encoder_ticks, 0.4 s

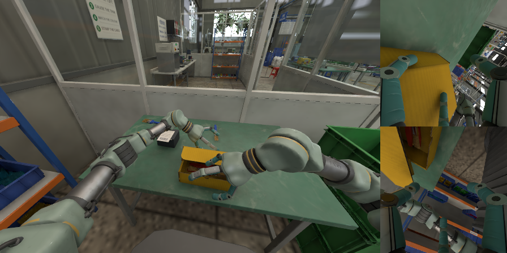R joints 75 35 -61 133 -119 83 74, 375 14 196, 7 69 -72, -100 6 -4, 104, tips 0 -60 146, 52 30 147, -52 30 146. L joints 73 21 -64 61 -92 78 -26, 639 -2 118, 5 -80 -60, 84 -29 45, 115, tips 0 66 146, 57 -33 147, -57 -33 147. Torso joints 304. Base. Camera 115 17 560, 83 16 -54, 19 -98 0
2896,2448,1350,3562,700,2988,2889,104,0,-60,146,52,30,147,-52,30,146,2873,2284,1319,2736,998,2939,1756,115,0,66,146,57,-33,147,-57,-33,147,304,0,0,2048

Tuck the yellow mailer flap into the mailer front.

2893,2449,1347,3552,701,2984,2878,104,0,-60,147,52,30,147,-52,30,146,2876,2276,1316,2714,1006,2955,1730,115,0,66,146,57,-33,146,-56,-36,147,304,0,0,2048
